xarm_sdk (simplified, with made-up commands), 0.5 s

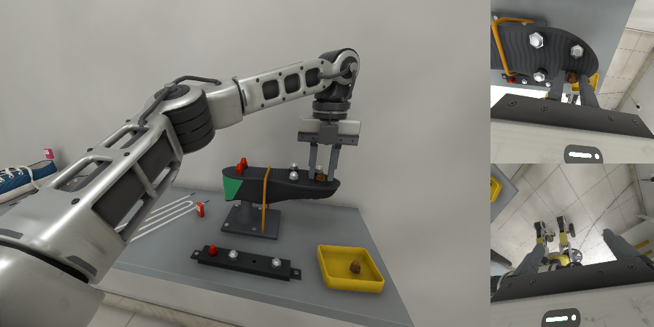R 302 -268 343, 0 0 -100, 0 -100 0, 110. L 548 167 172, 0 0 -100, 31 -95 0, 27. Base. Head 36 21. Camera 115 55 355, 75 55 -36, 59 -81 0
right.set_servo_cartesian([301.7, -268.4, 343.2, 180.0, 0.0, -0.1])
right.set_gripper_position(850)
left.set_servo_cartesian([548.1, 166.5, 172.1, 179.8, 0.0, 17.9])
left.set_gripper_position(210)
base.move(0.0, 0.0, 0.0)
head.move(36.2, 21.0)

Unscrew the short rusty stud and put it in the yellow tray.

right.set_servo_cartesian([301.6, -268.4, 343.1, 180.0, 0.0, -0.1])
left.set_servo_cartesian([548.0, 166.5, 172.4, 179.8, 0.0, 12.9])
left.set_gripper_position(1)
base.move(-0.1, 0.0, 0.0)
